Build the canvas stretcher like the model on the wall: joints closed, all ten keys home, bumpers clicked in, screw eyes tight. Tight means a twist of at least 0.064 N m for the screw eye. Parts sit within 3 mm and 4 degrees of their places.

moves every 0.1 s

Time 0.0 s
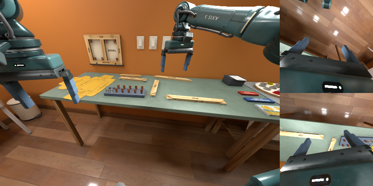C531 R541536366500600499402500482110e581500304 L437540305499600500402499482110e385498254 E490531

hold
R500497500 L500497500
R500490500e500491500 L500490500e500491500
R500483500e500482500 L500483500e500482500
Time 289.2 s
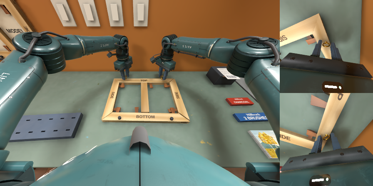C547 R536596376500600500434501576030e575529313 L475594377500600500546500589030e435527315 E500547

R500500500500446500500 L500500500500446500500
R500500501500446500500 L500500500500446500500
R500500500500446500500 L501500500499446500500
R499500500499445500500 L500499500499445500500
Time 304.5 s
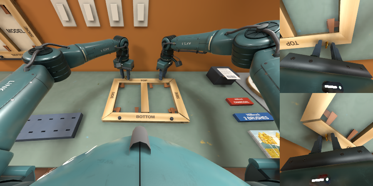C547 R536597376500600500441500419030e572522313 L475596377500600500403500526030e433536315 E500547

R500502500499448499500 L500499500500448500500
R500500500500446499500 L500499500499446500500
R500499500500445500500 L500500500499446500500
R500499500500445500500 L500500500500445500500
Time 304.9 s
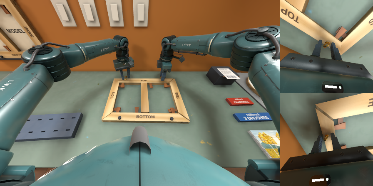C547 R536597376500600500503500400030e573524313 L475595377500600500408500461030e433535315 E500547

R500500500500446500500 L500500500500445500500
R500500500500446500500 L500499500500446499500
R500500500499446500500 L500500500499446499500
R500500500499445499500 L500500500499445500500
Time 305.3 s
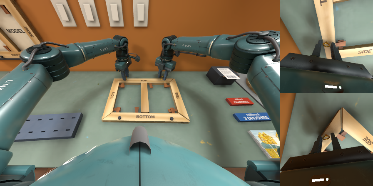C547 R536597376500600500579500439030e574526313 L475595377500600501472501404030e433535315 E500547

R500500500500445499500 L500500500499445500500
R500500500500446500500 L500499500500446500500
R500499500500446500500 L500499500500446500500
R500499500500446500500e500501501 L500499500500446500500e500495501
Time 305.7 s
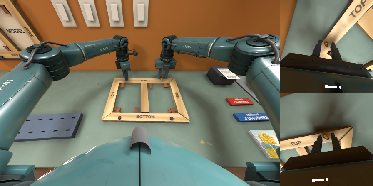C547 R536597376500600500599500513030e575528313 L475595377500600500548500412030e433534315 E500547

R500499500499445500500 L500499500499445500500
R500499500499449500500 L500499500499449500500
R500500500500467500500 L500500500500467500500
hold
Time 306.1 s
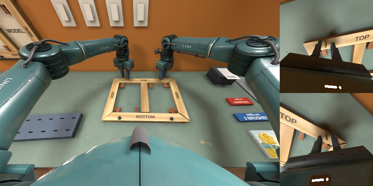C547 R536597376500600500570500571030e575529313 L475594377500600500592500461030e433533315 E500547

R500500500500498500500 L500500500500498500500
R500500500500500500470 L500500500500500500470
hold
hold
